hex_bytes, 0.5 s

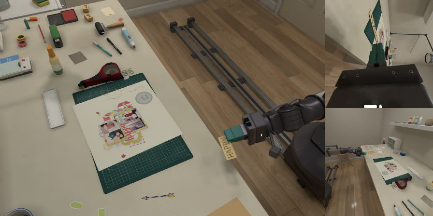R 206 659 450, -95 26 -17, -25 -97 -6, 0. Base. Camera 749, 0 76 65, 100 0 0

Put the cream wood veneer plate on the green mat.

3BD82FB308EE903798FFF800800800
